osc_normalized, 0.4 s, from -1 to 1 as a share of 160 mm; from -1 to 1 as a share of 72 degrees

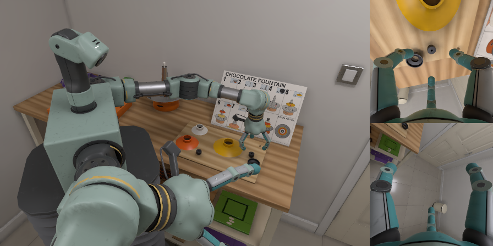R 259 -407 445, 80 19 -57, 46 -81 36, 142, tips 0 -82 147, 71 41 147, -71 41 147. L 662 50 98, 13 2 -99, 41 91 7, 82, tips 0 49 147, 42 -24 146, -43 -25 146. Camera 103 -636 820, 26 76 -59, 95 -32 0

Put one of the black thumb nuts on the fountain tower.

[-0.002, 0.008, 0.003, 0.000, 0.000, 0.000, -1.00, 0.000, 0.000, 0.000, 0.000, 0.000, 0.000, 0.000, 0.000, 0.000, 0.001, 0.002, -0.016, 0.002, 0.001, -0.003, -0.15, 0.000, 0.000, 0.000, 0.000, 0.000, 0.000, 0.000, 0.000, 0.000]
